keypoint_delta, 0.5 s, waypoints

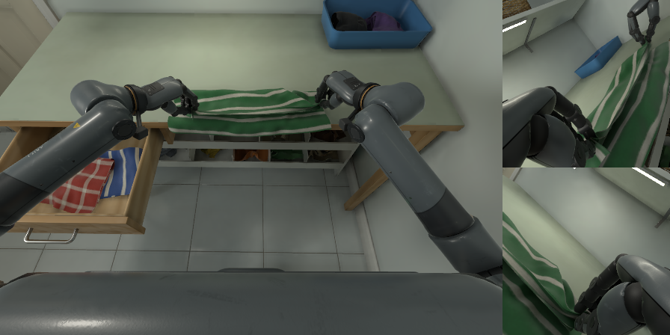R 197 458 476, -16 91 38, -36 -41 84, 0, tips 15 38 124, 24 54 125, 6 53 126, -13 47 121. L -169 459 444, 28 92 29, -62 40 -68, 0, tips 17 -46 121, 25 -60 124, 6 -46 124, -13 -49 121. Base. Head 0 60. Camera 1310, 0 87 50, 100 0 0

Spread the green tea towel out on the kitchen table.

R502504495498498505498497504t503515495i499491497m500492496r500501500 L500504496501498503500498503t503481490i499511496m500507496r500500500 B500500500
